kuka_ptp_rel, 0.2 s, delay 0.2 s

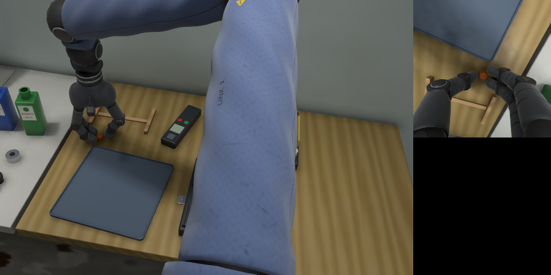R joints 110 -3 -117 89 -62 20 72, 728 203 26, 0 -1 -100, -34 94 -1, 18, tips 0 -21 176, 15 19 178, -15 19 178. Torso joints 577. Base. Camera 40 -224 806, 69 13 -71, 25 -97 6

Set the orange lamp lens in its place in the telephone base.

PTP_REL {A1 -0.01, A2 -0.02, A3 -0.01, A4 -0.06, A5 -0.01, A6 0.04, A7 -0.04}
GRIP(8.7)
SET_thumb({thumb_x 0.0, thumb_y 1.5, thumb_z 0.1})
SET_index({index_x 0.0, index_y -1.3, index_z 0.0})
SET_middle({middle_x 0.0, middle_y -1.5, middle_z 0.1})
